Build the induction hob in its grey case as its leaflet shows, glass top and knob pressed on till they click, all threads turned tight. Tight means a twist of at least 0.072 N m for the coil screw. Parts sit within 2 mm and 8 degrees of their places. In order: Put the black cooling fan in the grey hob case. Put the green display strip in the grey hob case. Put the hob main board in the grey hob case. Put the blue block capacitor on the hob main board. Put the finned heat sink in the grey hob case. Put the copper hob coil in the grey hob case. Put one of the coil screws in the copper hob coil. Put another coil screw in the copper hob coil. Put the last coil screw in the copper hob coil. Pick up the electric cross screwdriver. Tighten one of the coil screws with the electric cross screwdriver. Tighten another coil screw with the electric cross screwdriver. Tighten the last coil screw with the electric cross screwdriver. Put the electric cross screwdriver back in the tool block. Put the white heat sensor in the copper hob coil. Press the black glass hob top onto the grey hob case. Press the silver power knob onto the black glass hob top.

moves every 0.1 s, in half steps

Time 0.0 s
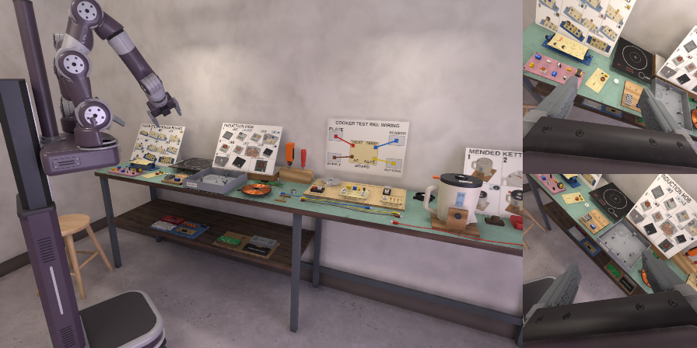C517 R396542580498563577583457537094e360452512 L299561669539557572592478468094e285463607

L502498499
R505500497500502500500 L513502495500502500500
R513502491501506502500 L535508489501508502500
R524506485500510504500 L563516483502514504500
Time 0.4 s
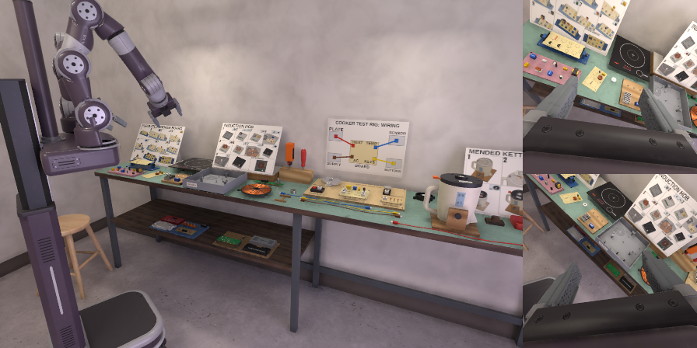C517 R397543579500563578584458534094e361452512 L304563667541557571591479464094e286463607

R532510483501512506500 L589522476502518504500
R541512479501516506500 L605526473502520504500
R546512476502520508500 L611526470502522504500e549516529
R550514474500522509500 L612528469502524504500e554518535
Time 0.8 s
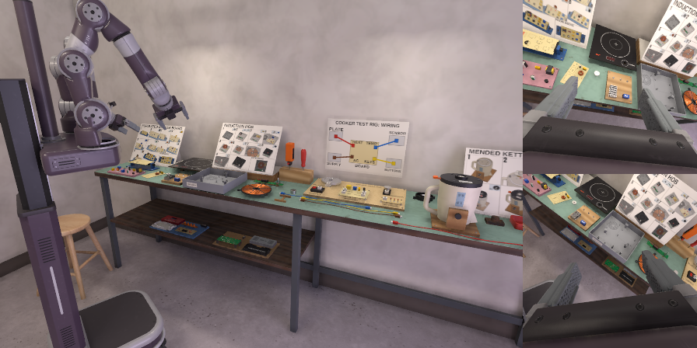C517 R406545574506562578590463523094e365453513 L325568662549558565586482452094e295467611

R552514473500522509500 L612530469502524504500e563522530
R551516472500522509500 L611530467502524504500
R552514471500522509500 L611526467500524504500
R552514471500522509500 L611526467502524504500
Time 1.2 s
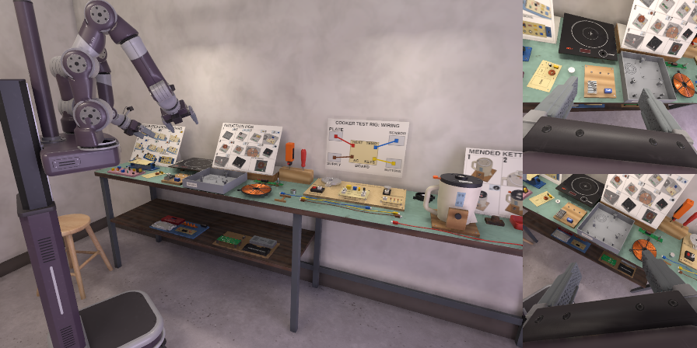C517 R417548569513563577595469509094e372454513 L348575655557559557577486438094e309471615

R551514472502522508500 L611528467502524504500
R549514472502522508500 L610530468502524504500
R549514472500522509500 L610528468500524504500
R551514472499522507500 L610526468500526504500
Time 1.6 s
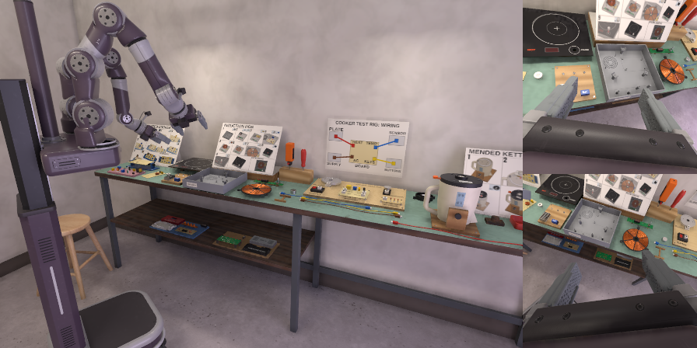C517 R427552563521563575597476494094e379456513 L371581649563561548566489426094e324477614

R551514472499524507500 L607526467502526504500
R549514472502524508500 L607528467502524504500
R548514471502522508500 L607528467503524505500
R548514471500522509500 L608528469503524505500
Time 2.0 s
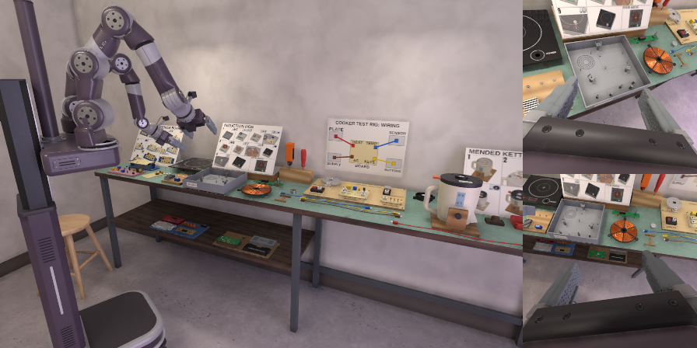C517 R438555557529564571596482478094e385459512 L394588642568563538553493415094e337484612

R548514471500522509500 L608526469500524504500
R548514471500522509500 L605526468500524504500
R548514471501522506500 L605526468502524504500
R548512471501522506500 L605526468502524504500
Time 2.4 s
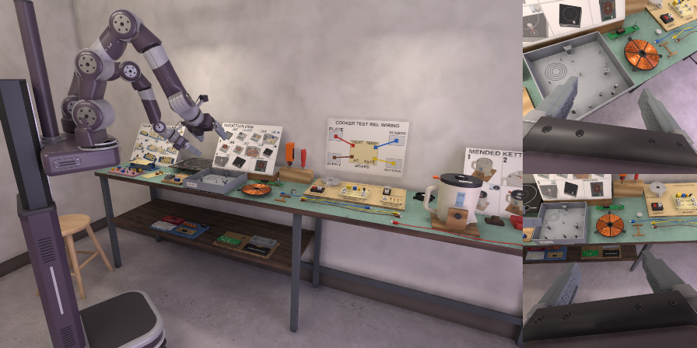C517 R449559551535566567592488463094e391461510 L416594635571565527538496408094e348492609

R548512471500522509500 L606526470502522504500
R548512471500524509500 L604526471502524504500
R546514472499524507500 L604528471502524504500
R544514473501522506500 L604528471503524505500
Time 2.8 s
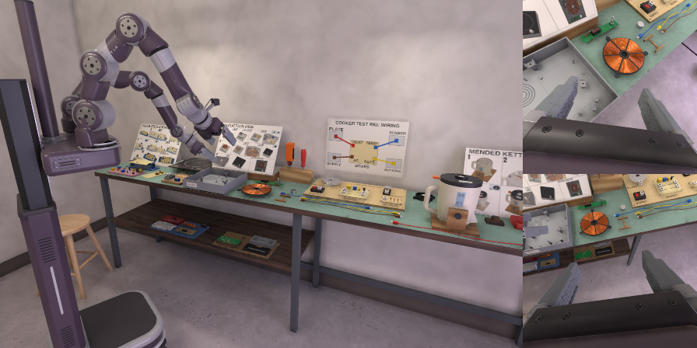C517 R459562545541568560585494448094e396464509 L439601628572568515523498403094e359502607

R545512474502520508500 L603526469500522504500
R541510474501518506500e519510497 L601524473500522504500e539574493
R534508478500516504500e521510498 L597524475502522504500
R524506485500514504500 L580518481504518503500
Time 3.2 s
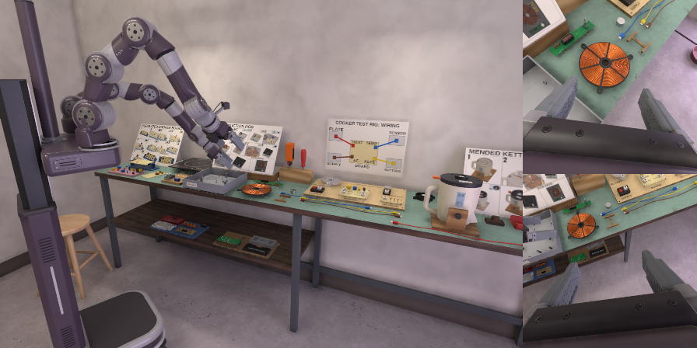C517 R468564540545570556579499438094e401467508 L460606622571570504507499400094e369516606

R517504489500510504500 L558514486501512502500
R508502494 L533508494500506500500
R501498497500502500500
R497496499
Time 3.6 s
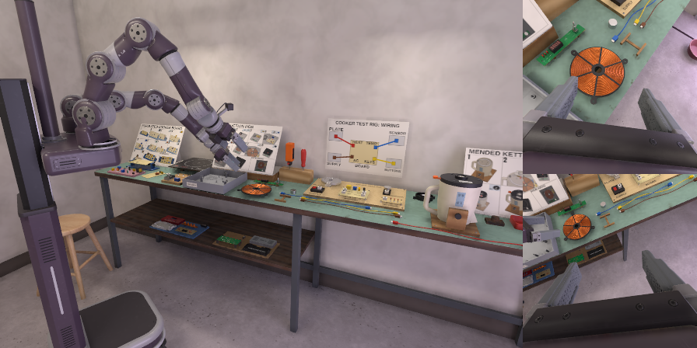C517 R470565539546570554576501435094e403468508 L467608620570571501502499400094e374522606

hold
hold
hold
hold
R494496501 L493498499
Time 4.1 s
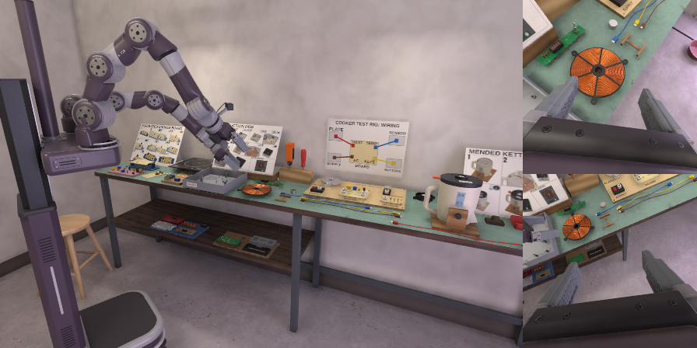C517 R470565539546570554576500435094e403468508 L467608620571571501503499400094e374523606

hold
L494496501
hold
L496498500
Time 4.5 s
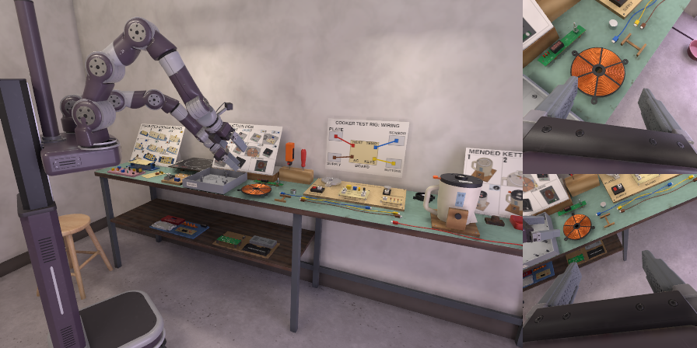C517 R470565539546570554576500435094e403467508 L466608620571571501503499400094e374522606

hold
B501498501
B503494501
B505490502
